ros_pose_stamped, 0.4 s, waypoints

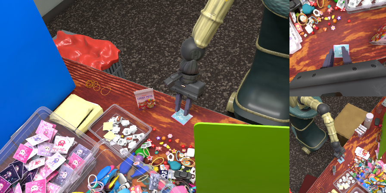R 679 -192 792, 36 -3 -93, -10 -100 0, 25. Camera 1202 120 1569, -50 -45 -74, -53 84 -15
pose: {position: {x: 0.6787, y: -0.1919, z: 0.7925}, orientation: {x: 0.981, y: -0.048, z: 0.186, w: 0.008}}
gripper: {position: 0.0249}

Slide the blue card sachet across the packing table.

pose: {position: {x: 0.6797, y: -0.1918, z: 0.7891}, orientation: {x: 0.981, y: -0.049, z: 0.188, w: 0.008}}
